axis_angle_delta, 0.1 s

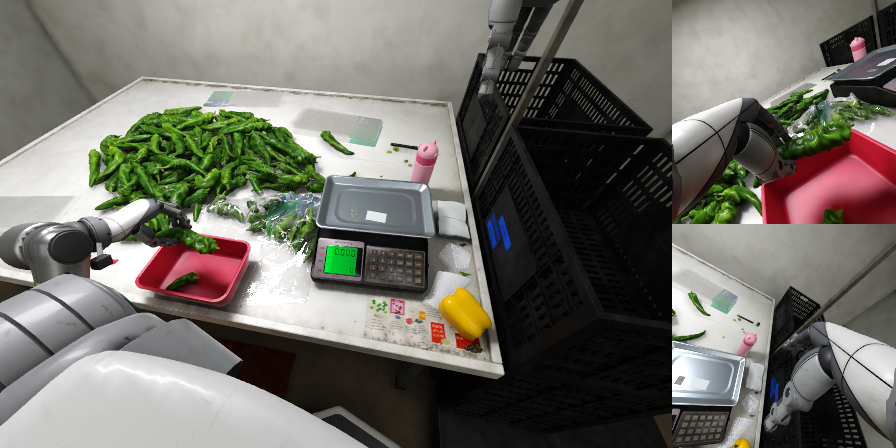R 599 62 477, 0 0 -100, 100 0 0, 104, tips 9 -10 133, 25 112 135, 7 113 135, -11 113 131. L 299 565 135, 39 -11 -91, -91 -18 -37, 26, tips 15 -29 134, 25 -70 136, 6 -71 135, -11 -67 131. Camera 121 41 630, 58 33 -75, 50 -87 0

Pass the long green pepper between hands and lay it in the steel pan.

right position: 0.0 -0.1 0.4
left position: 0.0 0.0 0.5; rotation: -0.93 0.35 -0.09 0.1; gripper: 1.1; thumb: -0.1 -1.3 -0.3; index: -0.1 0.9 -0.2; middle: 0.0 0.3 -0.2; ring: 0.0 0.2 -0.1
